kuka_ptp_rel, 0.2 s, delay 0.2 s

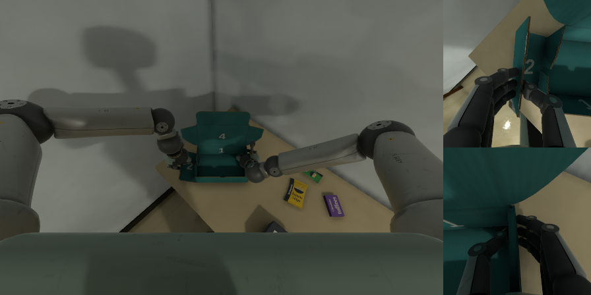R joints 68 31 -126 101 -2 -63 -148, 550 -124 42, 72 1 -69, 0 -100 -1, 4, tips 0 -15 145, 23 6 147, 0 6 146, -23 6 146. L joints 77 38 -105 110 -72 -29 -107, 473 185 108, 19 8 -98, 3 -100 -7, 0, tips 0 10 145, 23 -5 146, 0 -6 146, -23 -7 146. Torso joints 821. Base. Head 0 57. Camera 124 1 775, 54 0 -84, 0 -100 0

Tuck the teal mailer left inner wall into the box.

R: PTP_REL {A1 -0.05, A2 -0.12, A3 -0.14, A4 -0.19, A5 0.17, A6 0.07, A7 0.00}
R: GRIP(0.0)
L: PTP_REL {A1 3.02, A2 -9.72, A3 -4.19, A4 -4.28, A5 -2.11, A6 4.96, A7 6.23}
L: SET_index({index_x 0.0, index_y -1.8, index_z 0.4})
L: SET_ring({ring_x 0.0, ring_y 1.6, ring_z -1.4})
SET_torso({t1 1.1})
